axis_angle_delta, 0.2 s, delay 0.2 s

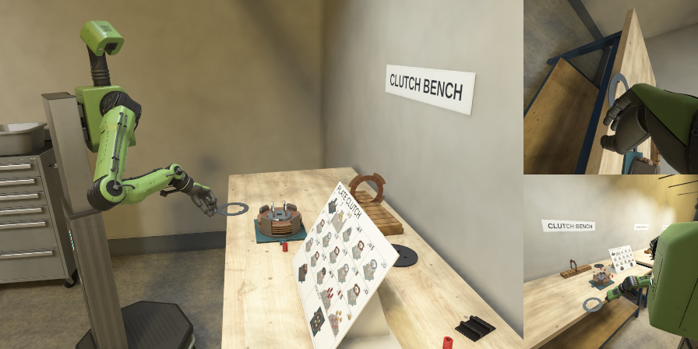R 310 -306 39, 25 -55 -80, 81 57 -13, 16, tips 15 31 124, 23 62 125, 6 61 125, -10 40 66. Base. Camera -268 -1573 646, 52 79 -32, 83 -56 -5

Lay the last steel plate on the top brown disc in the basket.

position: 0.0 1.2 -1.3; rotation: -0.61 0.00 0.79 30.1; gripper: 1.0; thumb: 0.0 0.4 0.0; index: 0.0 -0.3 -0.1; middle: 0.0 -0.2 -0.1; ring: 0.0 0.0 -0.1
base: 0.0 0.0 0.0
